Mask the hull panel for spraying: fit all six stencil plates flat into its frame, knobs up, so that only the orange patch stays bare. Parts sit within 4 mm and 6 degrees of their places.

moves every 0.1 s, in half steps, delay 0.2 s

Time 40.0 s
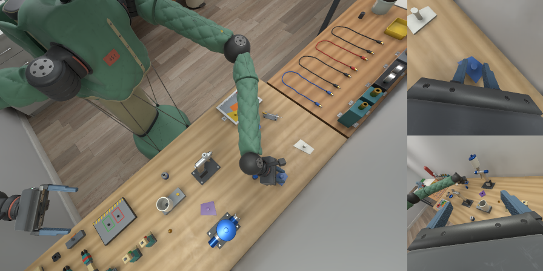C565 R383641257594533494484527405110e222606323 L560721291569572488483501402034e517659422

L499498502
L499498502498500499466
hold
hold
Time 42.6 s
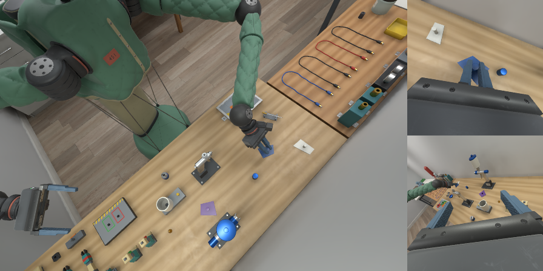C565 R383641257594533494485527405110e222606323 L544703319552572454433501426014e533647468

L450490583500540500500e499478601
L449496584500540500500e494476597
L448500586501540503500
L448502586501540503500
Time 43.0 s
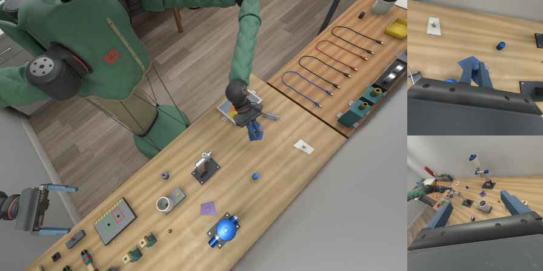C565 R383641257594533494485527405110e222606323 L534701336537571440415501448014e534642492

L447506585500540500500e485468588
L449508584500540500500
L448508586500540500500
L448510586499540502500e479456572
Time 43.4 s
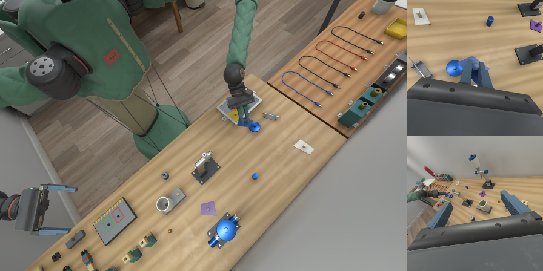C565 R383641257594533494485527405110e222606323 L523701354518571432403501474014e532637513

L448510586499538502500
L448516586502540501500
L453524577502540501500
L466544559500536500500e490484522
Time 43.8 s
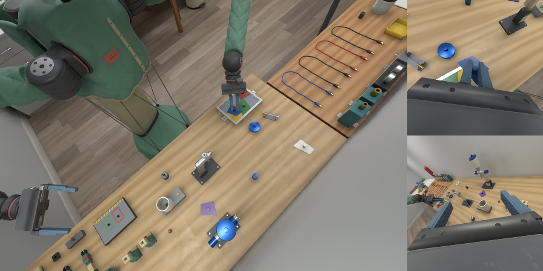C565 R383641257594533494485527405110e222606322 L513703369501571430400501499014e527628530

L479560536499532502500
L490558517500522500500
L495546506500512500500
L498522504
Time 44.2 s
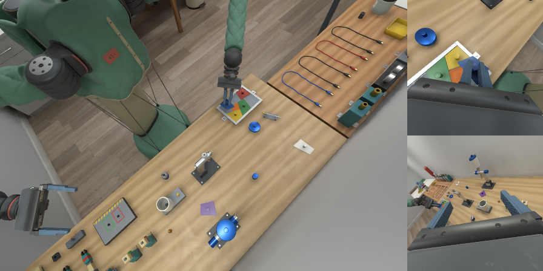C565 R383641257594533494484527405110e222606322 L504712384480571433404501529014e524625537

L498506504500502500500
hold
hold
L499502502
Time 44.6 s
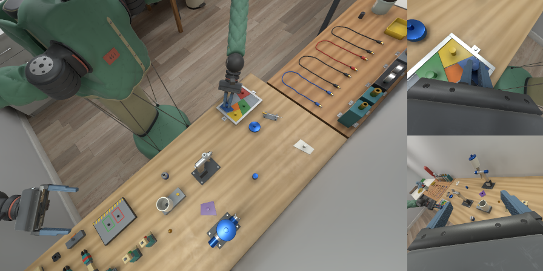C565 R383641257594533494485527405110e222606322 L504719385477571434406500534014e524628536

L501506503
L501508503
L499506502
L493504501
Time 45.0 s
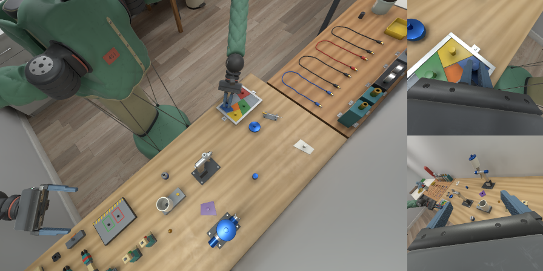C565 R383641257594533494485527405110e222606322 L504720385476571434406500534014e525629535

L487500499
L489498499
L495500502
hold
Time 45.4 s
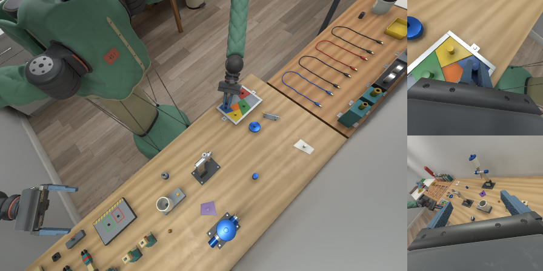C565 R383641257594533494485527405110e222606322 L503721384476571434406500534014e525629535

hold
L496500503502500501518
hold
hold
hold
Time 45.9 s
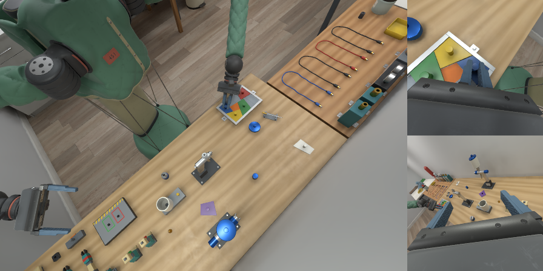C565 R383641257594533494485527405110e222606322 L503721384477571434406500534014e525629534

L499494502
L499474502498498499500e501482503
L502450501498492499500
L517434492498480499500
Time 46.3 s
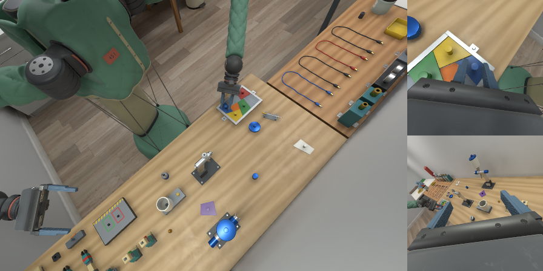C565 R383641257594533494485527405110e222606322 L502721384476572434406500534032e525629534

L536428479497470501512
Re504500491 L557446463497466501500e508492484
L575468449497464501521e513508467
L586482443497462501500e516526457
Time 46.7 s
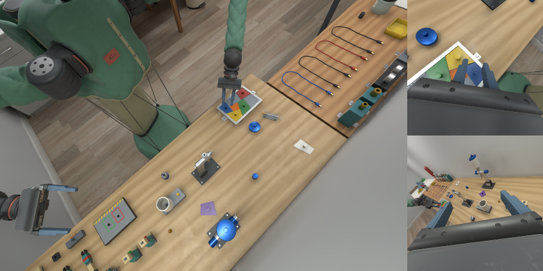C565 R383641257594533494485527405110e222606322 L506709382486571431402500521035e524624537

L587488446498462499512e515536458
L587488446496462498500e515542454
L587488446496462498512e515546450
L585490447496462498500e515544445
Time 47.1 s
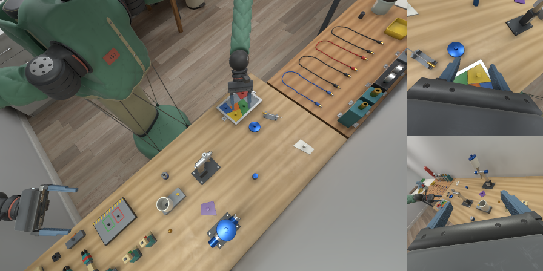C565 R383641257594533494485527405110e222606322 L521704372501570429400500498066e527627529

L585494447496462498500e515542441
L585500447498462499500e515540436
L587502446498462499500e514538427
L587508446496462498500e512540422
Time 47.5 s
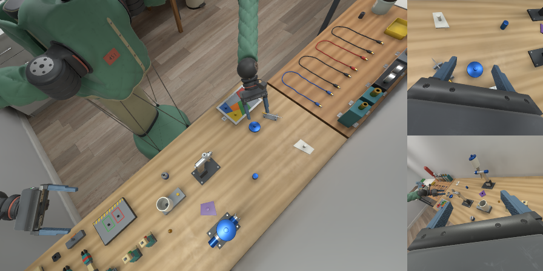C565 R383641257594533494484527405110e222606322 L542703358524568431406500467080e530636519

L586514448497462496500e510542418
L584516449499462497500e508540413
L585516447499462497500e506536403
L585518447497462496500e503534400
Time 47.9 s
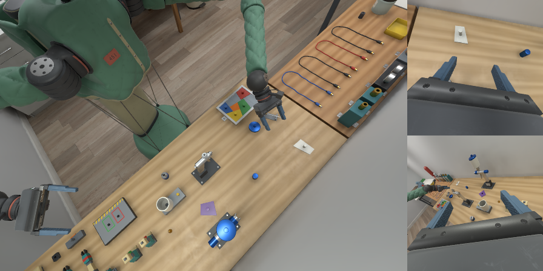C565 R383641257594533494485527405110e222606323 L561705346542567439418500443080e533643503

L582516448497462496500e499532398
L571520458499466497500e496530405
L561518464499472497500e494524413
L542518476499478497500
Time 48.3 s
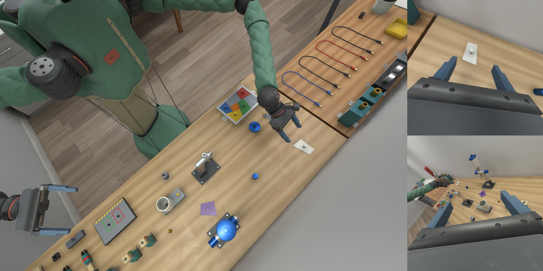C565 R383641257594533494484527405110e222606323 L577708336557566450434500425080e533649484

L524520487501486498500
L511514496500492500500
hold
hold
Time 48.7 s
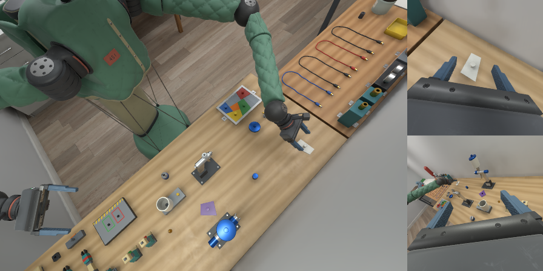C565 R383641257594533494485527405110e222606323 L588712328566565462450500414080e532653472

hold
L508514497500500500464
L517530492500500500460
L519538493500500500460
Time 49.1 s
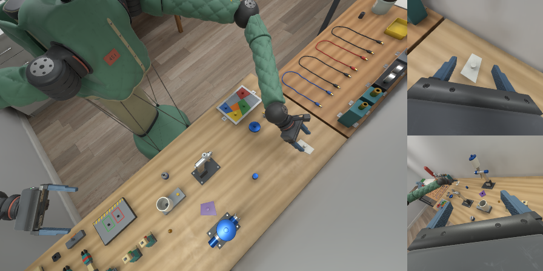C565 R383641257594533494485527405110e222606323 L590714328567565463452500412080e532654471

L513534495500500500465
L505526498
L502514501
L499502502
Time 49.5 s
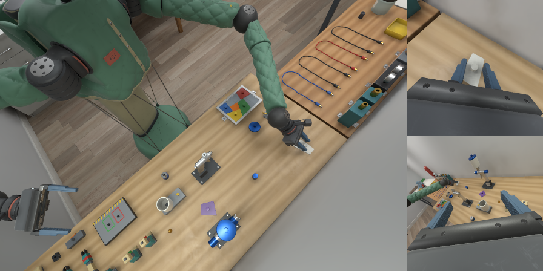C565 R383641257594533494484527405110e222606323 L593722326566565463452500412033e531658467

L499498502
L499498502500500500467
hold
hold
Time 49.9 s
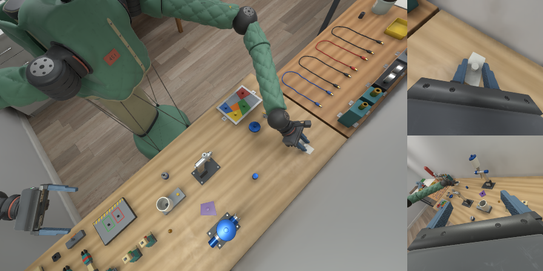C565 R383641257594533494485527405110e222606323 L593724326566565463452500412033e530659467

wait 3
L499472502499504497500e504484502
L496448505499512497500e510468511
L487428514500522500500
L473428525500532500500
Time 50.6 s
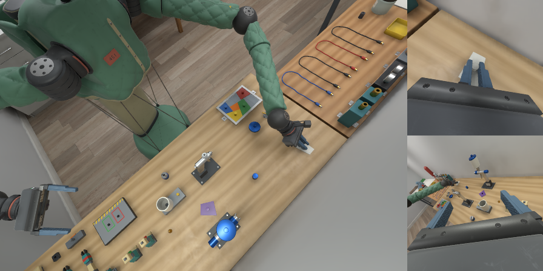C565 R383641257594533494485527405110e222606323 L593722326567565463451500413014e531658467

L454438540500538500500
L440462553500538500500e507464589
L434474560499540497500e502466594
L429480562499540497500e499468588
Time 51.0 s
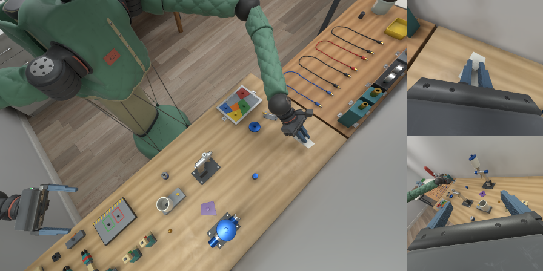C565 R383641257594533494485527405110e222606323 L588709331558564450434501425014e534649481

L429480562500540500500e496464584
L428482564500540500500e494458579
L429482562498540499500e492452574
L428482564498540499500e491442566
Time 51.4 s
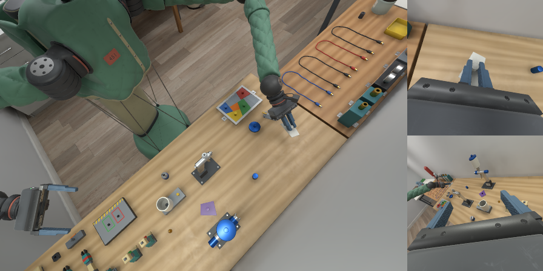C565 R383641257594533494485527405110e222606323 L573704343542563435415502447014e533642501

L428484564500542500500
L428488564500540500500
L432494561500538500500
Re505498489 L435498558498536499500e490428531
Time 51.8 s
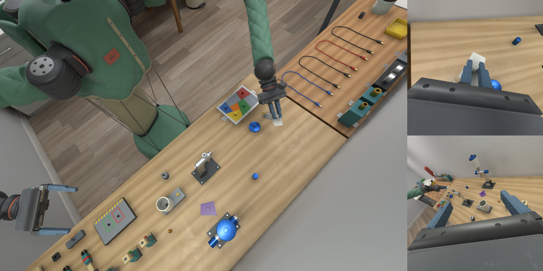C565 R383641257594533494485527405110e222606323 L558701356523563425404503473014e531630517

L440500552498534499500e487464536
L443502551500532500500e483520550
L442504552500532500500e476556560
L437506559498534499500e471566566
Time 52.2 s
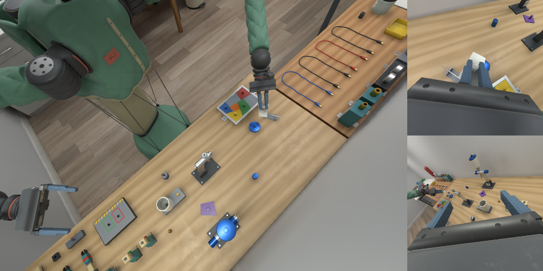C565 R383641257594533494485527405110e222607322 L545700368503562421400504499014e528619527

Re504494491 L429504562498538499500
L426506564498540499500
L428506564498540499500
L430516564497542501500
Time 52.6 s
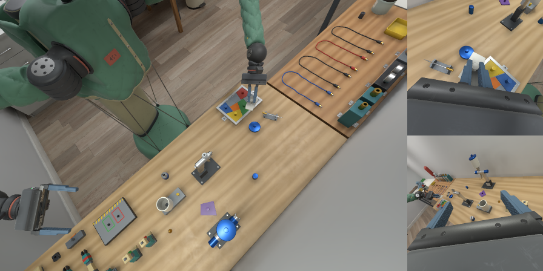C565 R383641257594533494485527405110e222607323 L534702378487562422402505520014e522629541

L434522560497540501500
L449542547498538499500
L468558531498534499500
L484558515500524500500
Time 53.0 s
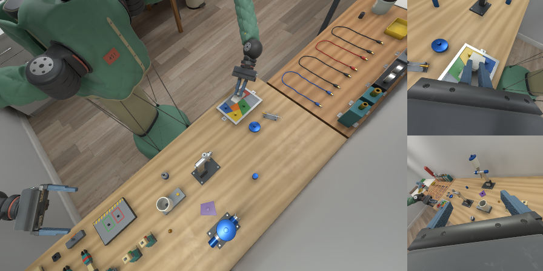C565 R383641257594533494485527405110e222606322 L517705392463561430414505550014e516638550

L493546506500514500500e508524477
L497524501e507510486
Le504504491
hold
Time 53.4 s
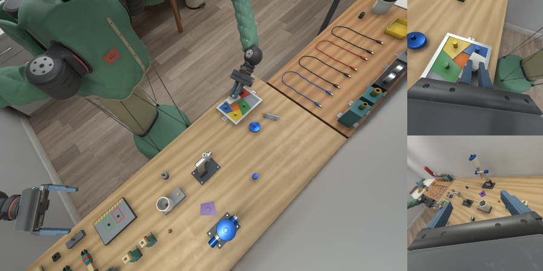C565 R383641257594533494485527405110e222606322 L513716396451560437424506565014e516645549

hold
L501502503
L501506503
L499506502
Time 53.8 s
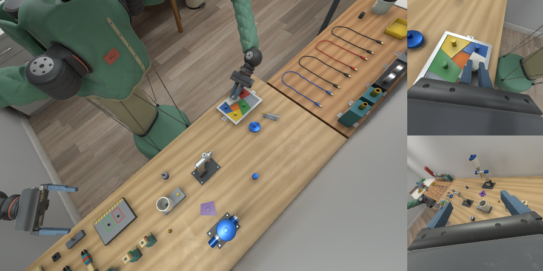C565 R383641257594533494485527405110e222606322 L512717396450560438425506566014e516645548

L499504502
L501502507
L503500512
L502500510504500500500
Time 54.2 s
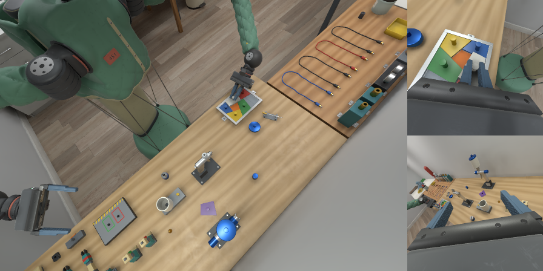C565 R383641257594533494485527405110e222606322 L513719396450560437425506566014e516646548

L501502503511500501500
L497504501513500501500
L497504501511500501500
L499502502
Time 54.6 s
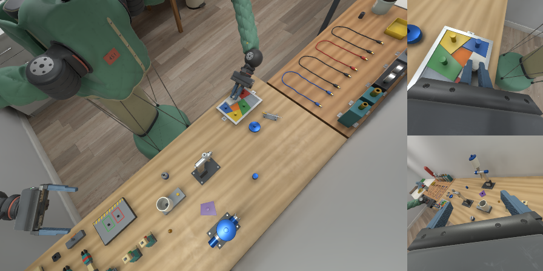C565 R383641257594533494484527405110e222606322 L513720397450562440425503566014e517645547

hold
hold
L499498502500500500518
hold
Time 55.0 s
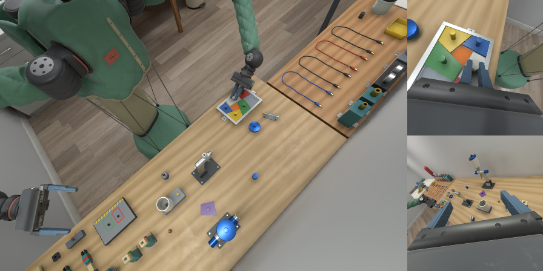C565 R383641257594533494485527405110e222606322 L513721397450565443425500566014e518644546

hold
hold
L499484502
L497460501
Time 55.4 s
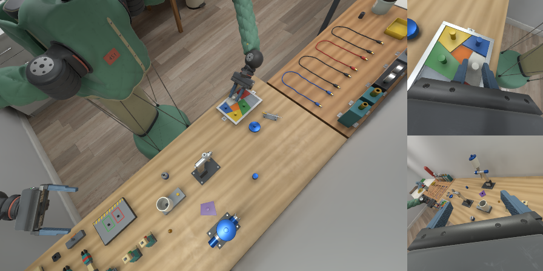C565 R383641257594533494485527405110e222606322 L513721397450565443425500566032e518644546

L504440486e509476491
L513430462e522472468
L522440435500500500512e532482440
L527460413e539492421
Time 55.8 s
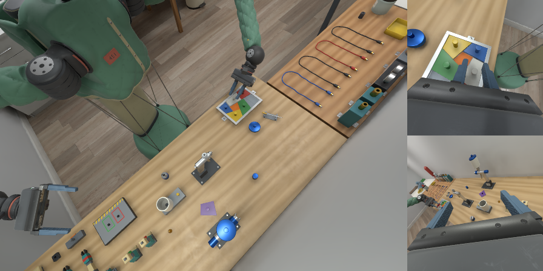C565 R383641257594533494484527405110e222606322 L514712395450565443425500566032e518641546

L531476400500500500518
L534484394
L532486398498500499512
L532486400e530506395
